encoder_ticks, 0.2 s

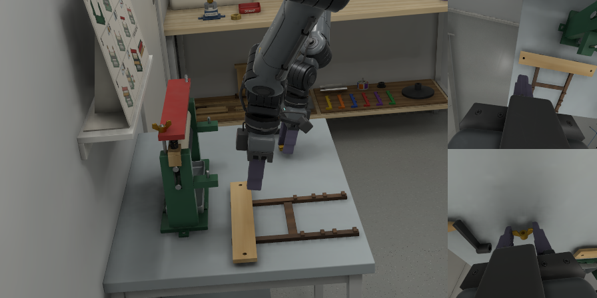R joints -23 33 -63 90 25 -41 -140, 86 -162 784, 24 4 -97, -16 99 0, 42. L joints 16 78 -85 124 -14 -45 99, 185 338 954, 18 0 -98, 1 -100 0, 0. Torso joints 674. Base. Camera 195 1562 1648, 3 -89 -45, -100 1 -9
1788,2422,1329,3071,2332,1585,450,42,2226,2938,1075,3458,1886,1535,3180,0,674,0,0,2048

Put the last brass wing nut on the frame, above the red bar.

1754,2457,1355,3155,2327,1563,458,32,2227,2937,1076,3458,1885,1535,3181,0,674,0,0,2048
